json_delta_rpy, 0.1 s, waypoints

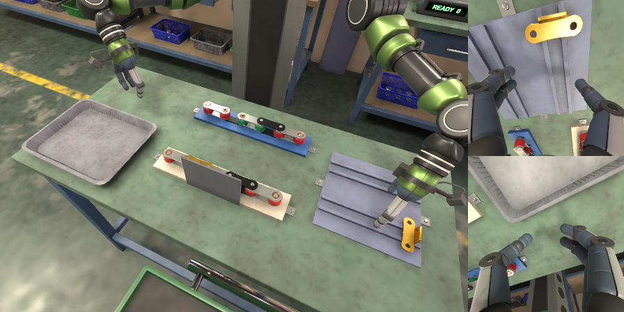R 308 -361 960, 0 0 -100, -57 -82 0, 44, tips 0 -31 145, 12 30 147, -12 30 147. L 542 367 903, -2 0 -100, 85 -53 -2, 95, tips 0 56 145, 12 -55 147, -12 -55 147. Base. Camera 884 43 1439, -62 -9 -78, -18 98 2

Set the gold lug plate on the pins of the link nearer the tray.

{"right": {"position": {"x": -0.1, "y": 0.1, "z": -0.7}, "rotation": {"roll": 0.1, "pitch": -0.2, "yaw": 0.6}, "thumb": {"thumb_x": 0.0, "thumb_y": -0.1, "thumb_z": 0.0}, "index": {"index_x": 0.0, "index_y": 0.1, "index_z": -0.1}, "middle": {"middle_x": 0.0, "middle_y": 0.1, "middle_z": -0.1}}, "left": {"position": {"x": 42.7, "y": 56.4, "z": -4.0}, "rotation": {"roll": 0.3, "pitch": -0.4, "yaw": 14.8}, "thumb": {"thumb_x": 0.0, "thumb_y": -0.3, "thumb_z": 0.0}, "index": {"index_x": 0.0, "index_y": 0.4, "index_z": 0.0}, "middle": {"middle_x": 0.0, "middle_y": 0.0, "middle_z": 0.1}}, "base": {"forward": 0.1, "left": 0.1, "turn_left": 0.0}}
